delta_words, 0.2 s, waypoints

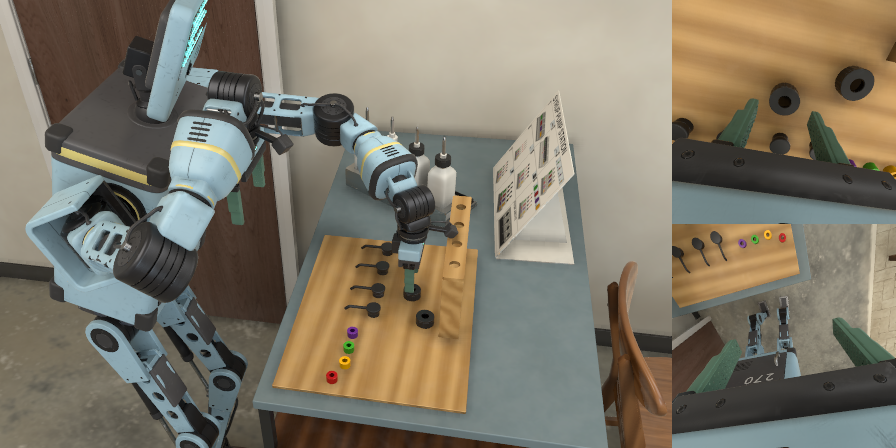R -185 739 1071, 0 100 0, -23 0 -97, 110. L 135 1107 1262, 0 100 0, -23 0 -97, 60. Base. Camera 1172, -2 60 80, 100 4 0

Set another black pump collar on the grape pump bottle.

R right 0 L right 1 down 5 tipaway 0 B500500500
